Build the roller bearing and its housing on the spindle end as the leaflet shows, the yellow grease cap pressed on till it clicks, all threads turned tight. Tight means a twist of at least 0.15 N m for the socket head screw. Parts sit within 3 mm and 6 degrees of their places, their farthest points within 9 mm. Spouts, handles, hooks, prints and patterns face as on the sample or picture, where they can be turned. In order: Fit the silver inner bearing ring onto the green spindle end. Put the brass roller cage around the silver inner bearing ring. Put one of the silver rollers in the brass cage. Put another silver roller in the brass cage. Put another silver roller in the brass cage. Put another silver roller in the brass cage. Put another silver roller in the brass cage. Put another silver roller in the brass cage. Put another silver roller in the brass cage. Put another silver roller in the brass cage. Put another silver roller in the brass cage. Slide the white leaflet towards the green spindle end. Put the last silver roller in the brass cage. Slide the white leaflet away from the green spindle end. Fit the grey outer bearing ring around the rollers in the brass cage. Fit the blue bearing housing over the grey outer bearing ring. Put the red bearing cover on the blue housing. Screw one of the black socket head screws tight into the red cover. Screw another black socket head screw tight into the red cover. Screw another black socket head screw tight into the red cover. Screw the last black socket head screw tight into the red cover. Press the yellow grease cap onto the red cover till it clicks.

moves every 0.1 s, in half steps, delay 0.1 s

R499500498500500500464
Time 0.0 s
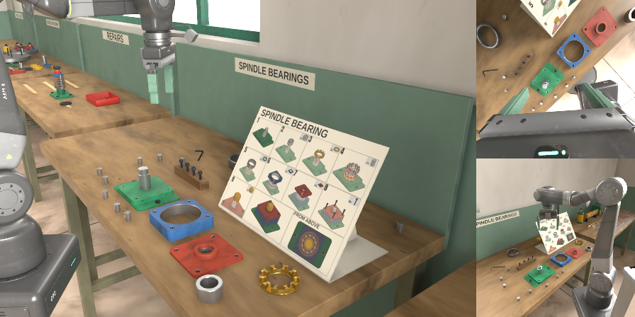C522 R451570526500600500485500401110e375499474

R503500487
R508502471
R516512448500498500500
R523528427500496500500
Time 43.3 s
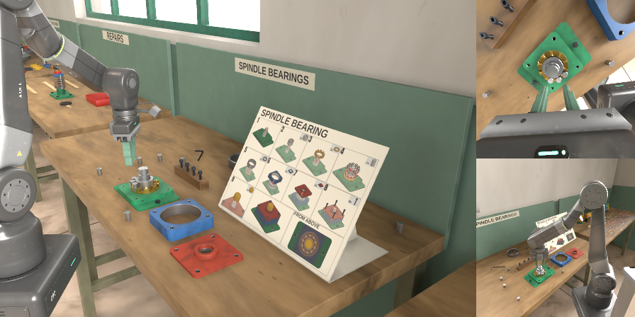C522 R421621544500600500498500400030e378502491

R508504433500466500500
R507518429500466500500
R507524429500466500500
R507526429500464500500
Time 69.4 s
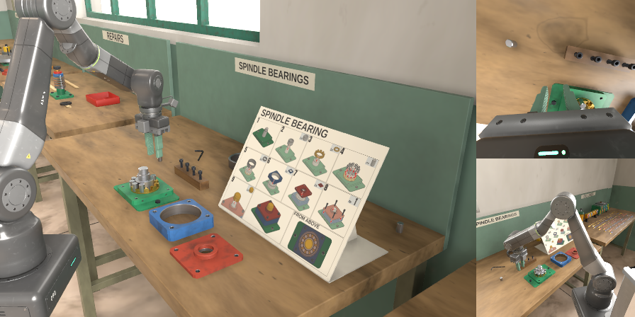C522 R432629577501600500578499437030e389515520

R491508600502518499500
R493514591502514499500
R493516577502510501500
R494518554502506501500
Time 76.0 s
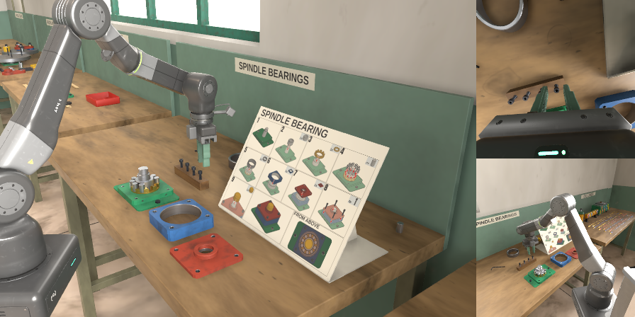C522 R475629559500600500540500408030e412520514

R598504524499510498500
R598506524500508500500
R596508523502508499500
R587512521501508498500
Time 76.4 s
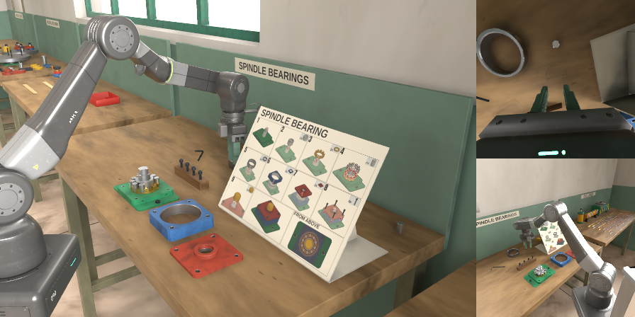C522 R497630565499600500533500406030e426533520

R576514518
R554516514
R531514506502502499500
R513506501
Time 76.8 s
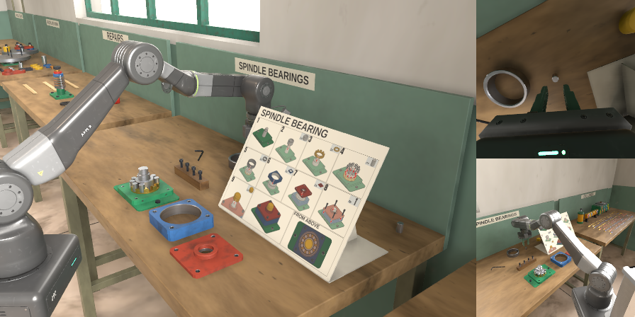C522 R514634569500600500530500405030e437548525

R502500499
hold
hold
hold
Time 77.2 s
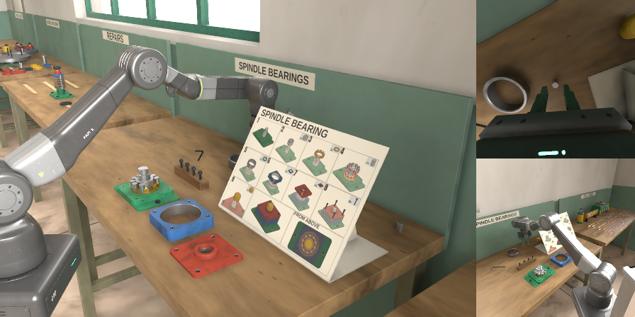C522 R516635569500600501529501404030e438550525

hold
hold
R498496499
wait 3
R496516499
R495534497498498499500
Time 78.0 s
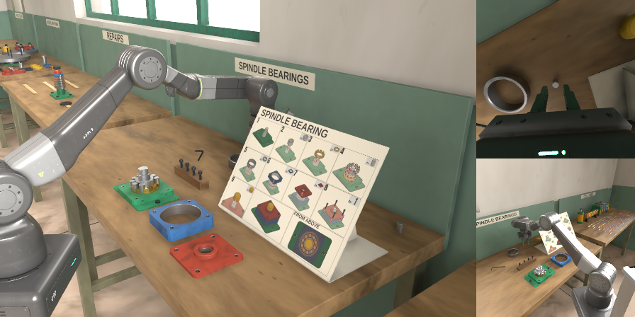C522 R516635570500600501529501404030e438550525

R497534497
R498522499500500500500
R498510499
hold
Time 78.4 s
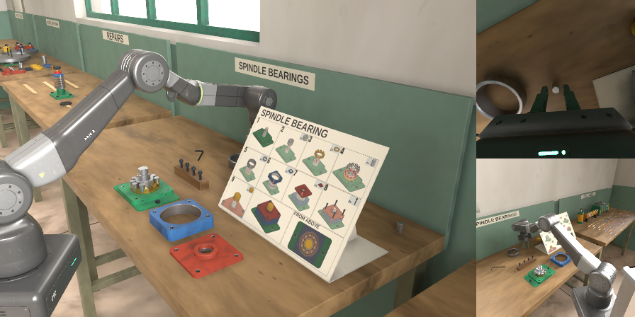C522 R516642569500600500530500405030e439553526

hold
R498498499500500500470
hold
hold
hold
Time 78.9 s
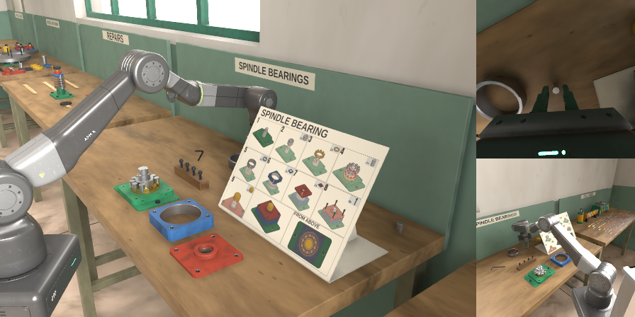C522 R516642570500600500530500405026e439553527

hold
hold
R497494497
R495482495
R486466494
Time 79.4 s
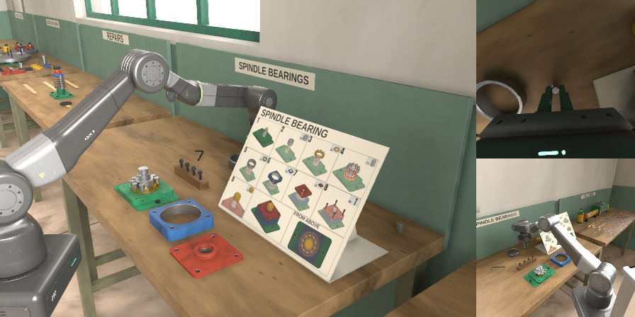C522 R516642570500600500530500405014e439553527

R456454485500504500500
R426452475500508500500
R408456468500512500500
R401464466500516500500
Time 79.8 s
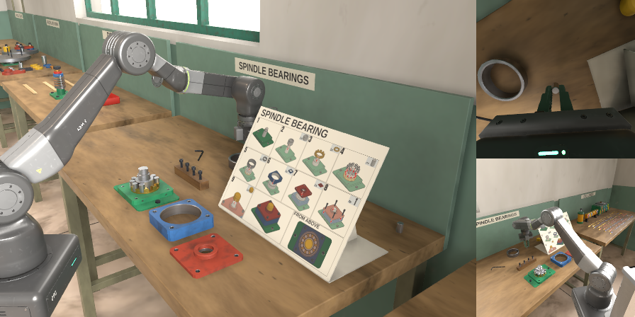C522 R504633566500600500526500403014e432541523

R399470466500518500500
R398474464500518500500
R398478464501518502500
R398480464501518502500
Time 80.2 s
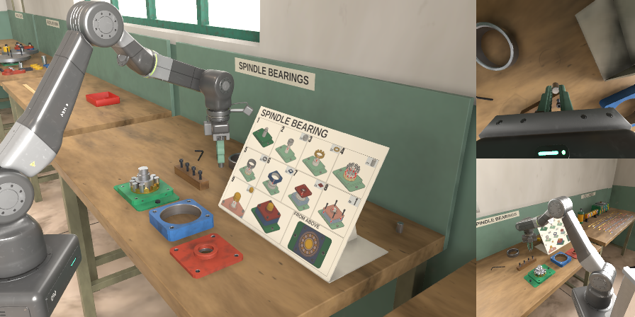C522 R485628559501600500514500401014e416523515

R397482465498518501500
R397484465498518501500
R397490465501518502500
R397496465501516502500
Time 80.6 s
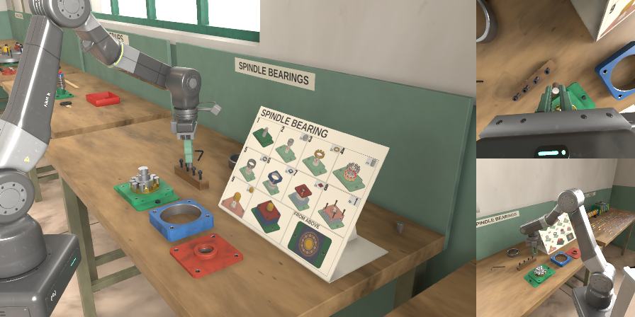C522 R459624551501600500498500400014e401512506

R403502467500514500500
R417508471500510500500
R442514479
R468518488501502502500
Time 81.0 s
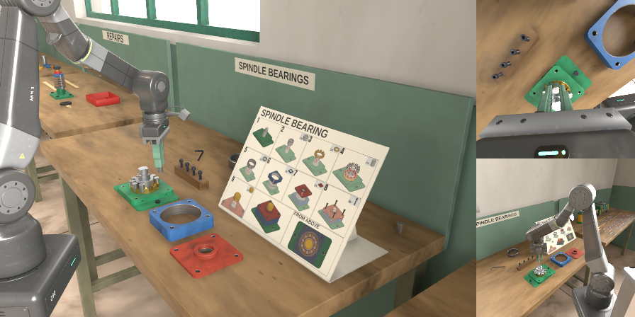C522 R440625544501600500489500401014e389505498

R486512496
R497504497
hold
hold
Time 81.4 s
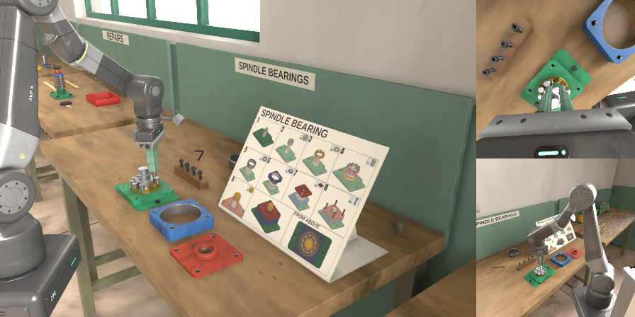C522 R437627543500600500488500401014e388505498

R499498498
hold
R499504498
R499514498
R499520498
R499522498
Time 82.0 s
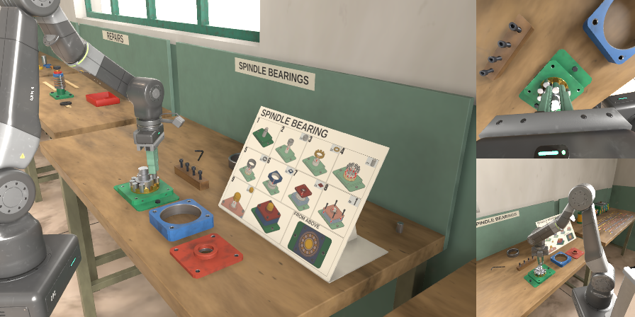C522 R437630543500600500488500401014e388505499

R499522498
R500522500
R499516498500500500510
R499508498500500500509
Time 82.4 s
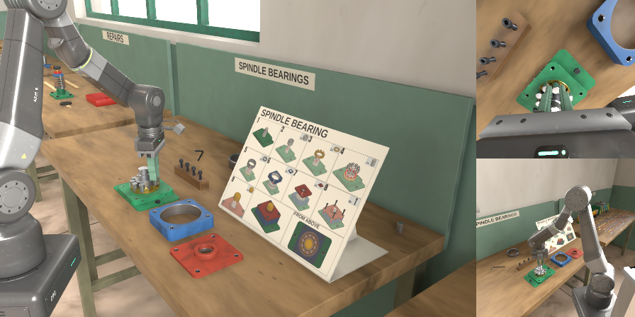C522 R437635544500600500488500401014e391507502

hold
hold
hold
hold
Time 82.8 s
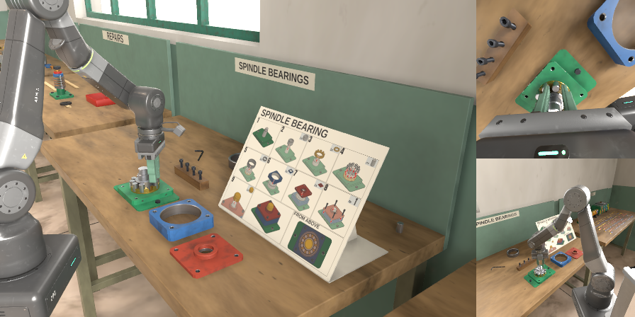C522 R437635543500600500488500401023e391507503

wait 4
R501500498
hold
hold
hold
R508482498499502498513
R520464498497504497500
R551452498489510484500
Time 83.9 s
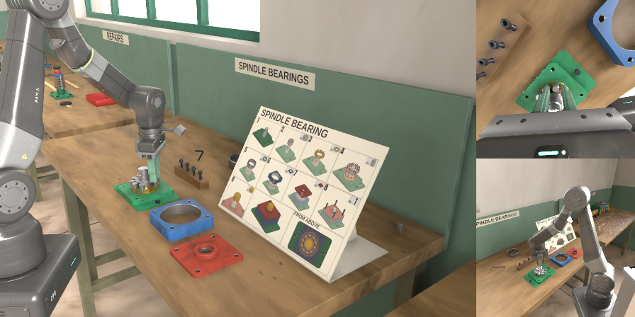C522 R438634543500600500488500401023e391507502

R582448498479518471500
R601448497466524462500
R609448494458530456500
R610450492452532455500
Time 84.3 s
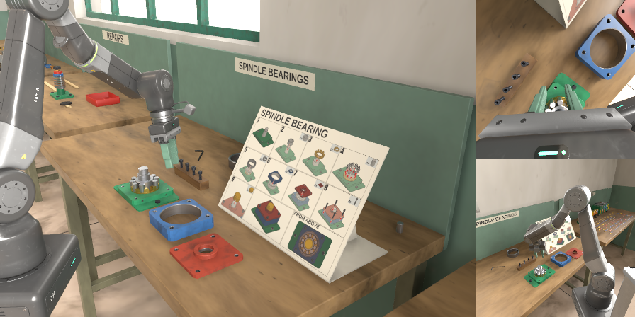C522 R454623543518597483474488404036e392508504

R609452490447532459500
R609454490442532464500
R606454491439530469500
R598462493443528476500
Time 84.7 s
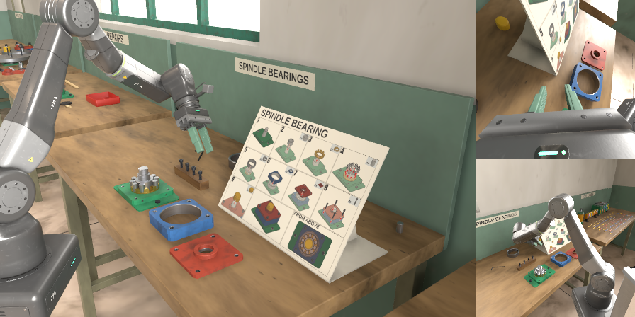C522 R478612542535574442446465423036e404520520

R588472494451524483500
R563486497468514490500
R539500497486506496500
R518502497
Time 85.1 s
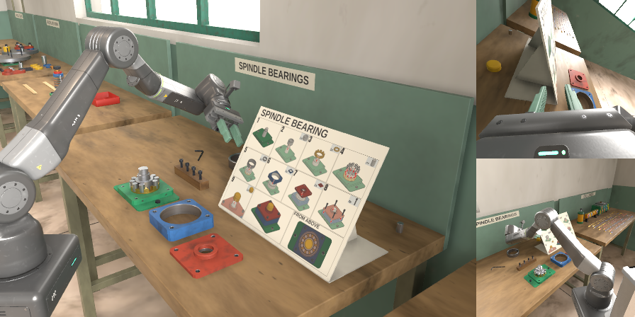C522 R497606541530545416430451449036e420540533

hold
hold
hold
hold
R503506482
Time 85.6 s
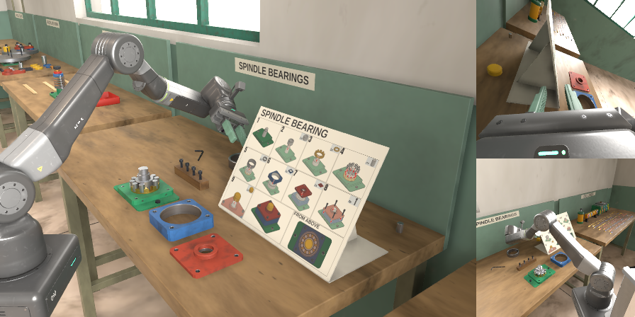C522 R499607541530543415429451450036e422543534

R507514467
R510516462500500500500
R510516462
R510516462
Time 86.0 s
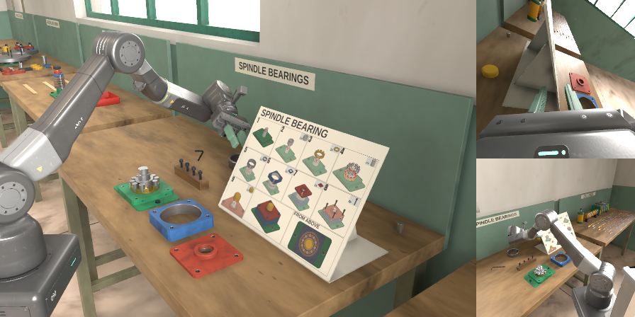C522 R501609536530543415429451450036e424542532

R509514466
R504508478
hold
hold
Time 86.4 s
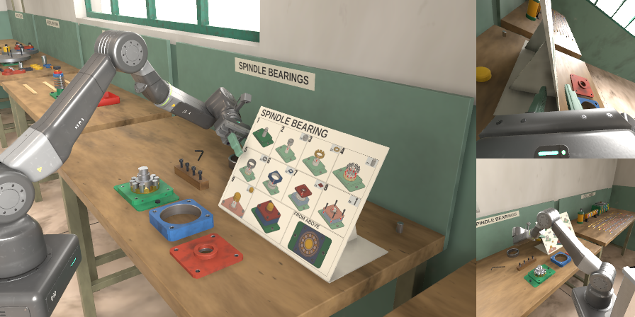C522 R504613529530543415429450450036e426541529

R498496499500500500464
hold
R499498498
hold
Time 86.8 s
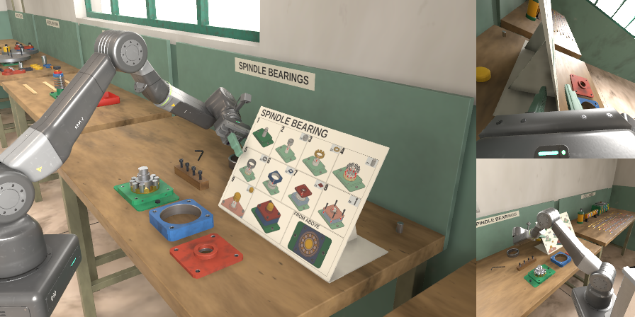C522 R503613529530543415429450450036e426541529

hold
hold
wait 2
R496500499
R489500505
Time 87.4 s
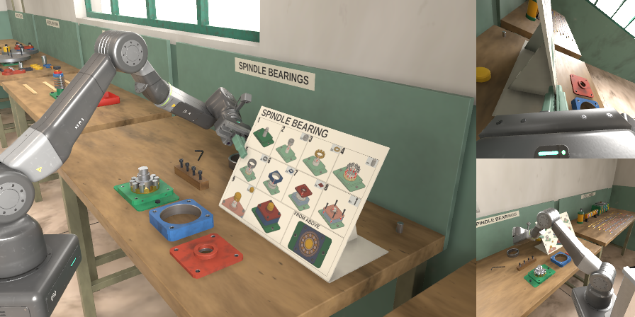C522 R504613529530543415429450450002e426541529

R479500512
R465500522
R454500529
R448498536
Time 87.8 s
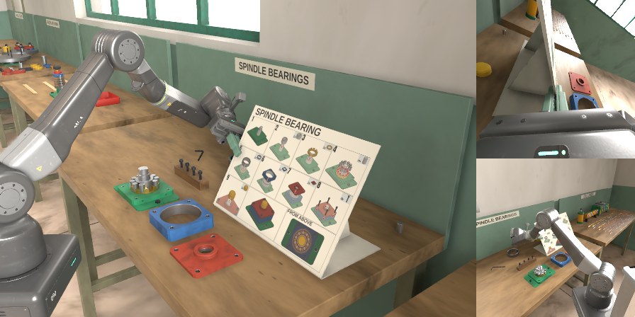C522 R498613533530543415429450450003e424540530

R446498536
R451498533
R460498526
R472498518
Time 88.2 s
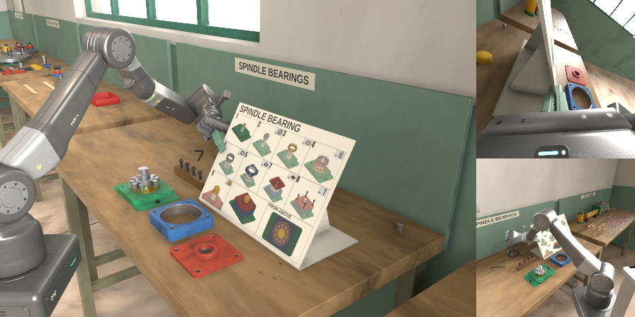C522 R488613541530544415429450450003e417539534

R480498512499500498527
R489498505
hold
hold
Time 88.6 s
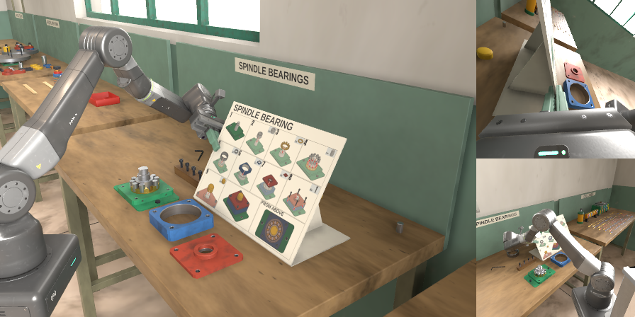C522 R484613543530544415429450450003e415539536

hold
hold
R496496501
R489488520
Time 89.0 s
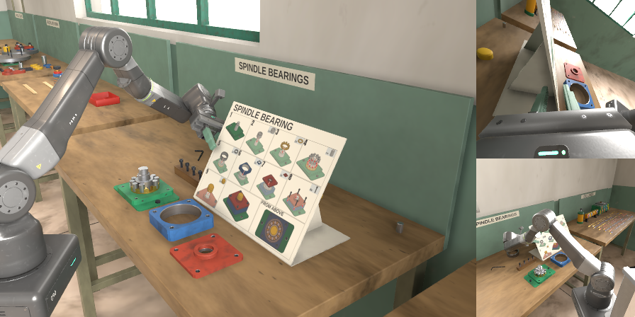C522 R484613543530543415429451450030e415539536

R483476542
R481472551
R482474547
R487482527
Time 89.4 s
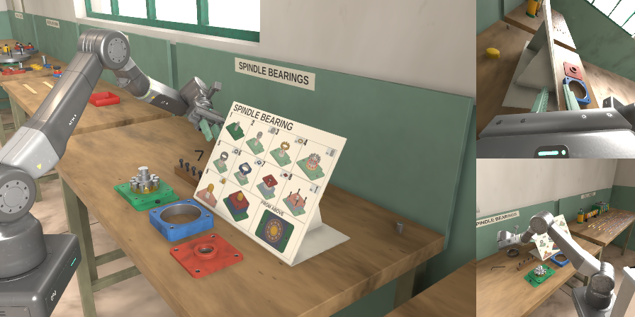C522 R481608553530543415429451450030e413541539

hold
hold
hold
hold
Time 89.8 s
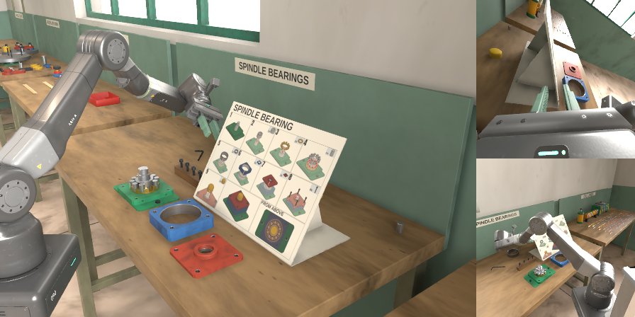C522 R480607555530543415429451450030e411542541

B503495506
B508486517
B514476529
B519467539
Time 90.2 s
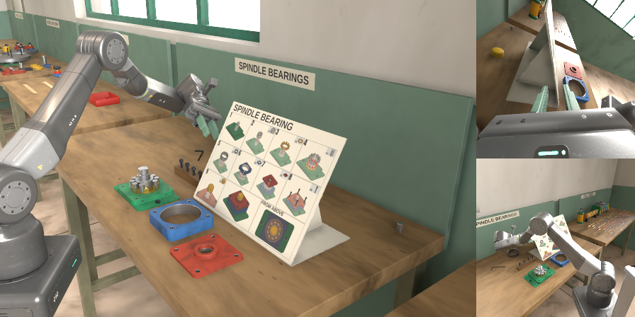C522 R479607556533543416431451448030e411542539

B524460549
B529455557
R500500500 B532450563
B534447566
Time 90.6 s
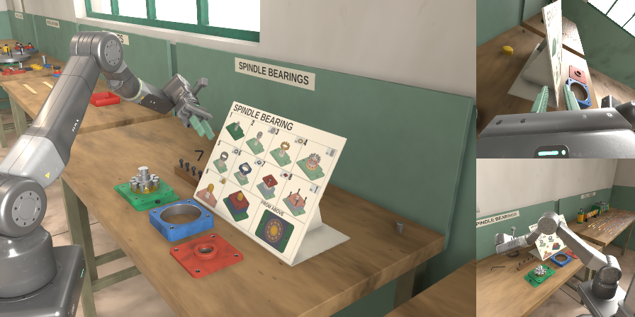C522 R475607556546543422440451437030e411541530

B535446568
B535446568
B533448565
B530452560
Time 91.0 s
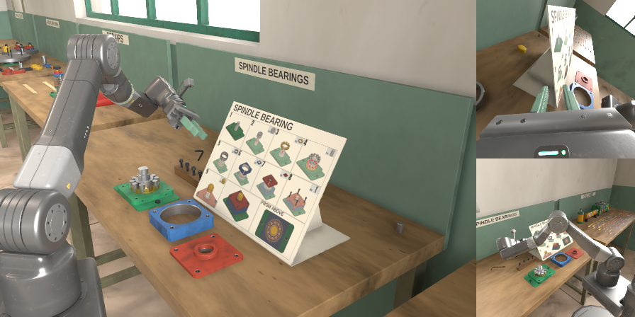C522 R471607557561543433454451426030e413542518

B527457554
B523464546
B517471536
B511480525
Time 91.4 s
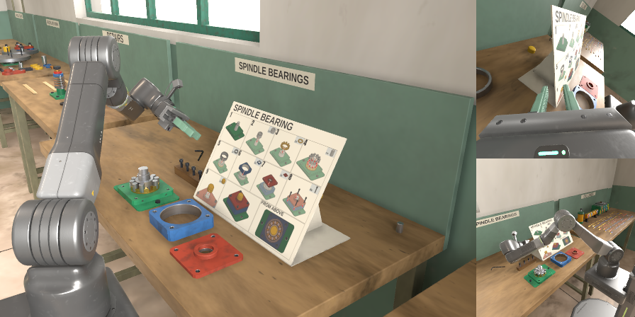C522 R467607557571543444466451420030e416542509

B506489513
hold
hold
hold
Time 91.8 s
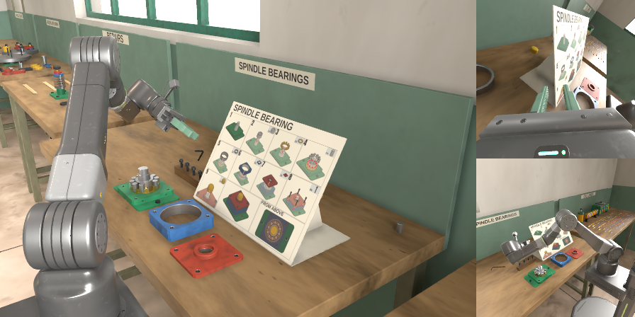C522 R466607557573543446469451419030e417542506

hold
hold
R501478496
R501456498
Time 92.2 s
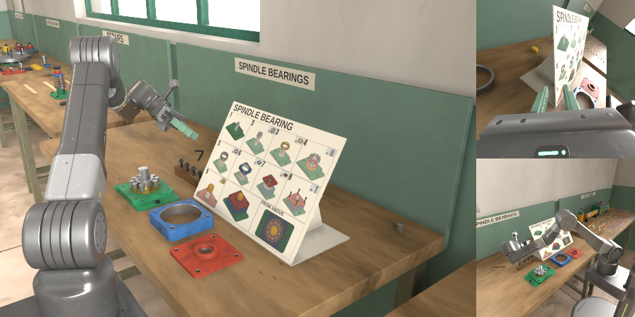C522 R466607557573543446469451419030e417542506

R505428495502496499500
R512406492504492501500
R521398488505488503500
R529400486507484502500
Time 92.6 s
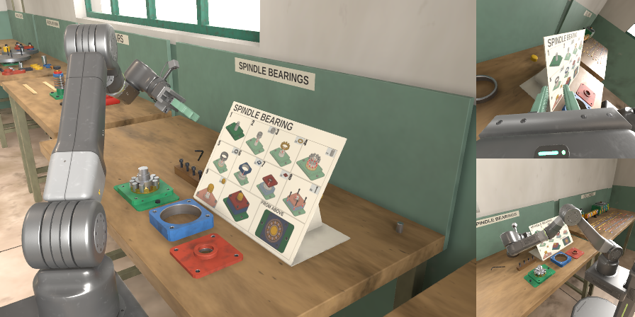C522 R467592556574544449472452417030e418535501

R536404481509476504500
R545410477512472505500
R556418472514468504500
R566430469514464506500
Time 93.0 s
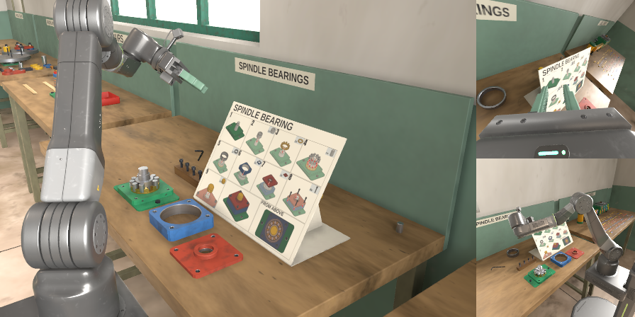C522 R477569552580550469491458410030e421520485

R575448464515460510500
R582466460514456513500
R586488457514456513500
R586506457513456515500
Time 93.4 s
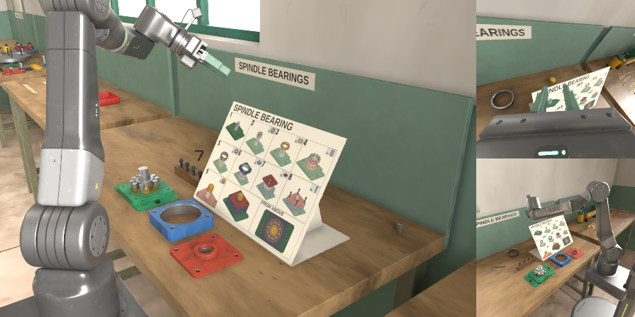C522 R495559544581559500523469408030e426506461

R585516455511454518500
R585518455511454518500
R581518454509456518500
R579518455507458519500
